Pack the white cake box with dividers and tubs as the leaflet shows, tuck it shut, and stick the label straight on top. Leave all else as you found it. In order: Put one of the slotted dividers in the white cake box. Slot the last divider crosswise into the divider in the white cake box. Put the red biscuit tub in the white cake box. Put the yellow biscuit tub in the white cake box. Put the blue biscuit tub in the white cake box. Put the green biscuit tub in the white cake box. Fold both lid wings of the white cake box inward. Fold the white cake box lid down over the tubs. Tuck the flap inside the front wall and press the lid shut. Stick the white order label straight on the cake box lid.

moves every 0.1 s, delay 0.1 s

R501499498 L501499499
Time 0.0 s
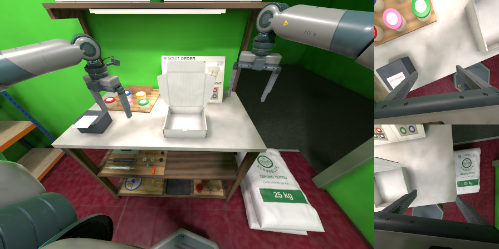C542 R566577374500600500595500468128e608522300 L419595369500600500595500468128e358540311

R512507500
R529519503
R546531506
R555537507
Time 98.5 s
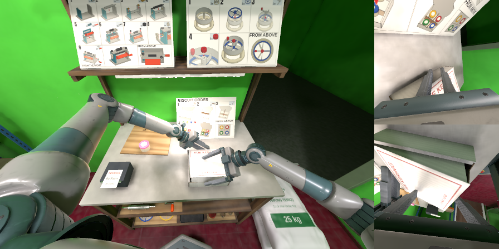C542 R523661331429570511500515401126e634616266 L533671374577564501564423500026e416577354

R500500485500500500500
R500503492495500500500
R500505497491500500500
R500506499489499500500
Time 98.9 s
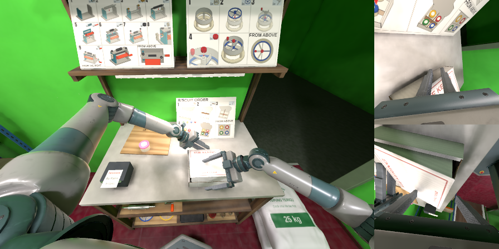C542 R523661327429570510500515401126e634617264 L533671374577564501564423500026e416577354

hold
R500502500495500500500
hold
hold
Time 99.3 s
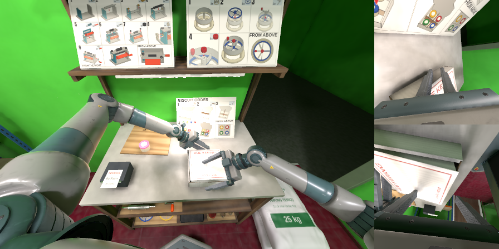C542 R523663327429570504501506400126e633617266 L533671374577564501564423500026e416577354

hold
R500502499497500499500
R500504499495500499500 L498497500
R499506499493500499500 L491490503
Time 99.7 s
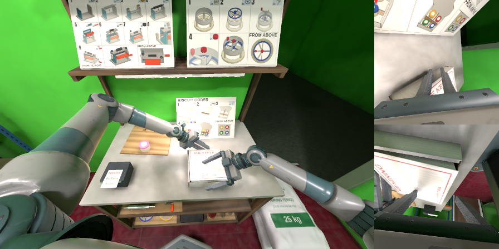C542 R523663328429570502500504400126e633616267 L533671374577564501564423500026e415577354

R499506499492500500500 L482480507
L468469506e469481492
R500501500 L457461503
R504492502500500500500 L449456498
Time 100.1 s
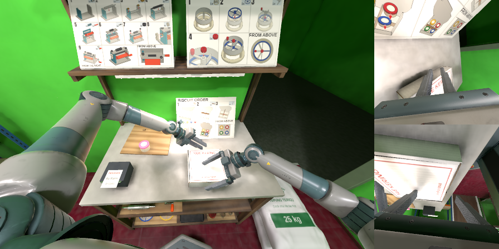C542 R523664327429570498500498400125e631617269 L524663376577564501564423500026e407571352

R509482508502500499460 L445454495
R519475519502500497460 L442456491
R528473529502500495460 L441458487
R537475539501500492460 L440468479498497497500e438489459
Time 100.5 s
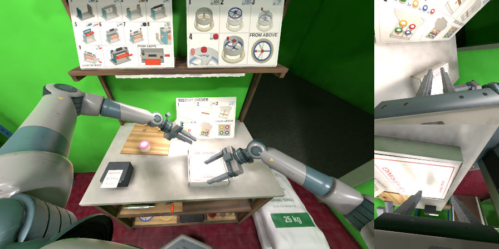C542 R528658333431572499500499400086e633612271 L506649375577564502564423500026e388561343

R543478545501500490460 L440477472497493494500e435502449
R546480549501500489460 L440487464496490492500e432514439
R544481548500500489460 L441492461497489491500
R531485534500500492475 L442494458497489491500
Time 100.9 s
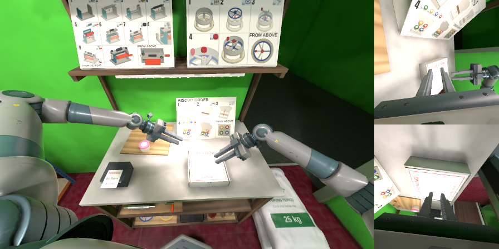C542 R543652348439579500500500400001e633602279 L486643365581559507558419509026e366563324

R517491518 L442495458497489491500
R507497505 L442495458497489491500
L442495457497489491500
L442495458497489491500
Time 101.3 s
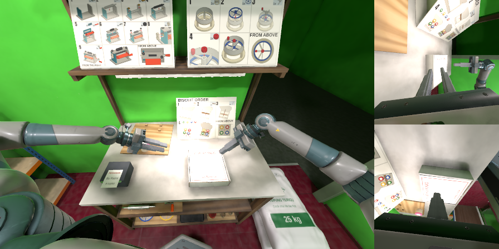C542 R547649353442582499500499400000e632599282 L467642352585550516548414519026e348566298

Re498500502 L441495459497489492500e471491421
L441495460497489492500e477498414
L442495459497489491500e481507405
L442495457497489490500e488517396
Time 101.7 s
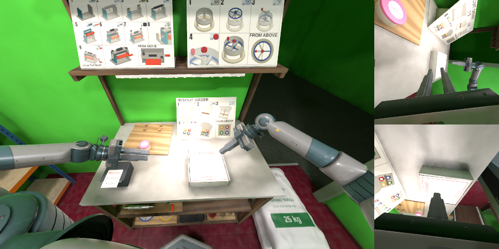C542 R547650353442582499500500400000e632599282 L447641339586544526537411527026e339565270

L442495457497489490500e498525393
L442496458497489490500e507529390
L442496458497489491500e518534392
L442497459497489491500e527536397
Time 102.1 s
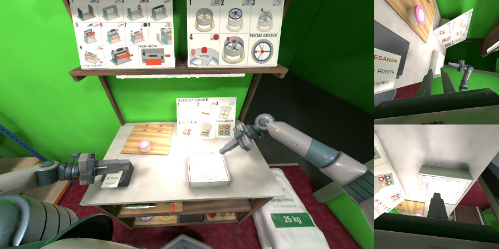C542 R547650353442582499500500400000e632599282 L427639326587535536523409534026e340573234

L442497458497489491500e533533408
L441497458496489491500e533522423
L441498459496489491500e530511438
L446505464497490492500e525508454
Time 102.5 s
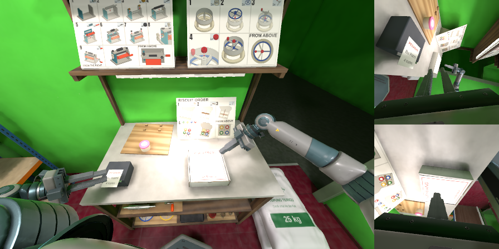C542 R547650354442582499500500400000e632599283 L408638313584528546508409540026e350581206

L453515470498491493500e519510470
L469527482e511518489
L484537492499497498500
L495544500
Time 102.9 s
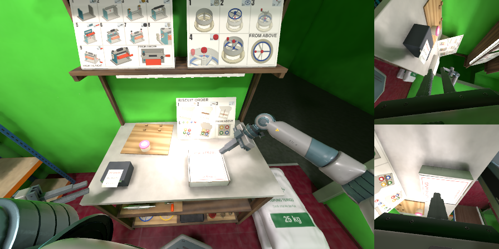C542 R547650354442582499500500400000e632599283 L395646306582523552499409542026e355587199

L500544503
L501532502
L501517501
hold
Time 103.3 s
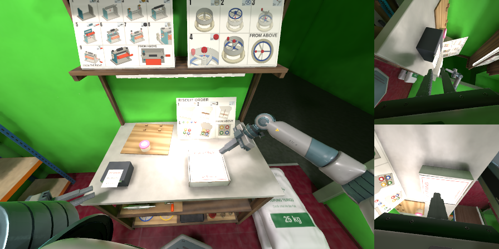C542 R547650354442582499500500400000e632599282 L396657307582523552499409542026e356595202

hold
hold
hold
hold
hold
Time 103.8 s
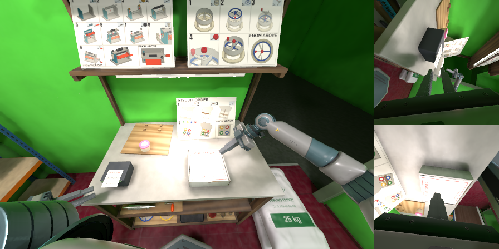C542 R547650354442582499500500400000e632599283 L395658307582524552499409542026e356595203

R501499499
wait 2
L509502507
L518505514
L523507518
L523506516
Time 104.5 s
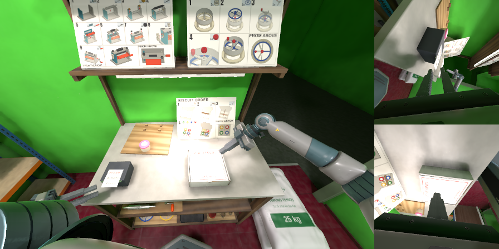C542 R548650354442582499500500400000e632599283 L400659311582524552499409542026e356597205

L520505514
L519504512
L513502508
hold
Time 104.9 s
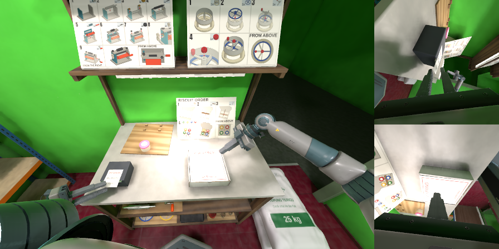C542 R547650354442582499500500400000e632599283 L406661315582524552499409542026e356600208

hold
L501499499500500500474
hold
hold
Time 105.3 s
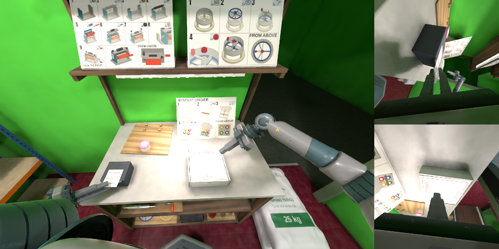C542 R547650354442582499500500400000e632599283 L406660316582523552499409542001e355600208

hold
hold
hold
L501500498
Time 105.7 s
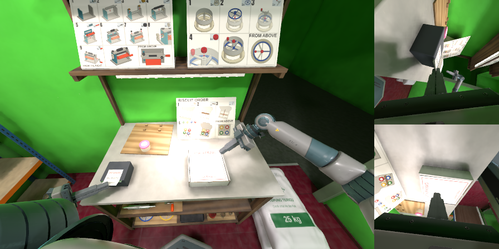C542 R547650354442582499500500400000e632599283 L406660316582522553499409541000e356601208

L501496499
L501490499
L501483500
L501476501
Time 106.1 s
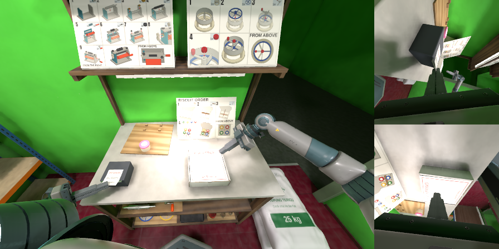C542 R547650354442582499500500400000e632599282 L406658316582524552499409542000e355598207

L500471501500500500500e493480499
L501466502
L505464505500501501500
L522471513498504504500
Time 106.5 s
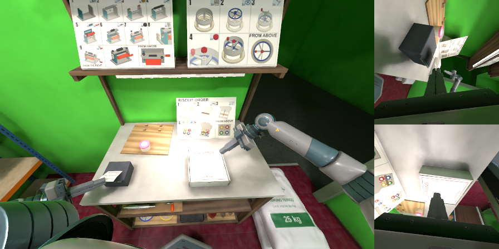C542 R548650354442582499500500400000e632599283 L406648317582524552500410543000e353591207

L541481521496507508500
L556490528494509510500e471476558
L561493532493510512500e469472575
L562494532493510513500
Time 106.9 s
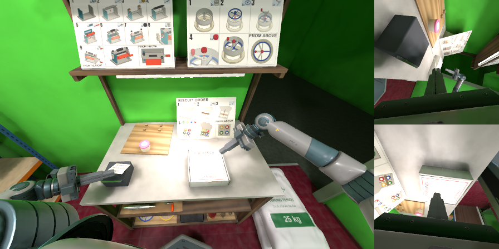C542 R547650354442582499500500400000e632599283 L421643325583536543513413547000e344582223

L561493532493510513500
L561494530493510513500
L561495528493509512500e496458616
L560496524494509511500e506470607
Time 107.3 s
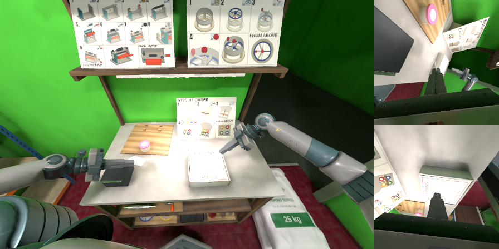C542 R548650354442582499500500400000e632599282 L441642335581551529532421552000e338567258

L558497519494509510500e513485594
L552498515496507508500
L544499510498503504500
L536500507500499500500
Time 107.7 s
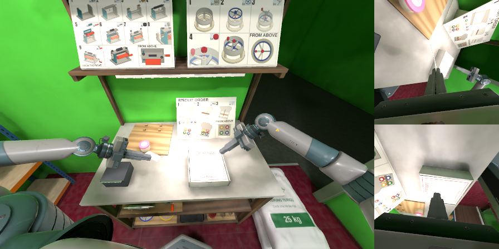C542 R547650353442582499500500400000e632599282 L458642341577560519544427553000e343564285

L532500505502497498500
L530500504502497497500
L529500503502497497500
L527500501502497496500
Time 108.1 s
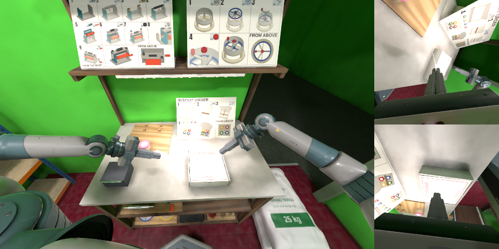C542 R547650353442582499500500400000e632599282 L469642343578558523540425553000e346566295

L525500499502497496500
L523501498502497496500
L523501498502497496500
L523501499503497496500
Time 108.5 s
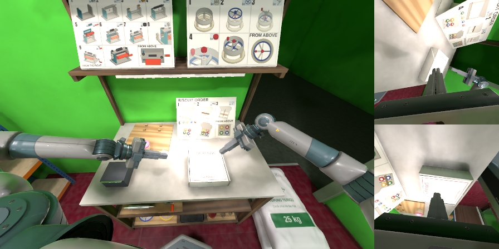C542 R547650353442582499500500400000e632599282 L476643343580554526535422552000e349570301

L525501499503496496500
L531503498503495495500
L540504497504494494500
L549505496505494492500e526563516
